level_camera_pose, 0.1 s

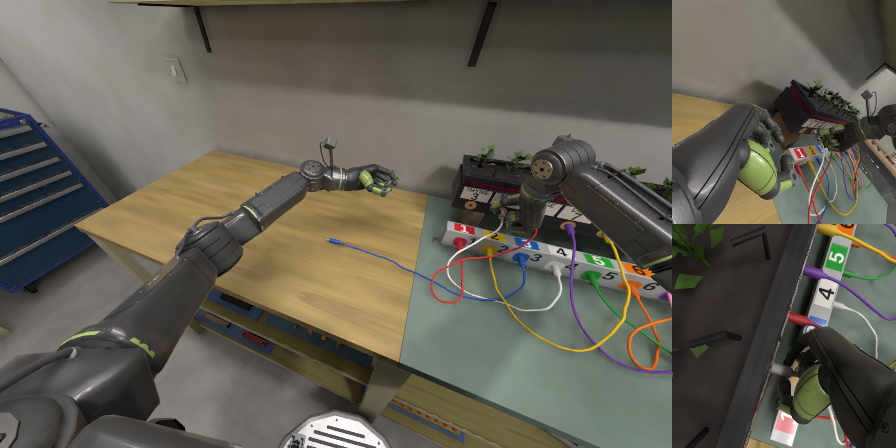R 433 394 458, -30 76 58, 75 56 -35, 7, tips 14 32 106, 18 64 109, 7 45 63, -10 43 56, -22 42 51. L 156 331 495, 82 22 -54, -55 1 -83, 9, tips 18 -30 106, 18 -64 108, 6 -43 74, -10 -40 66, -21 -39 59. Base. Camera 507, 0 68 74, 100 0 0
R608598364470576558575556465007t500500500i500500500m500500500r500500500l500500500 L539583374582522446445501417009t500500500i500500500m500500500r500500500l500500500 B500500500

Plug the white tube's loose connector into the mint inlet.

R609597363470576558575556465008t500500499 L539583374582521446445501417009
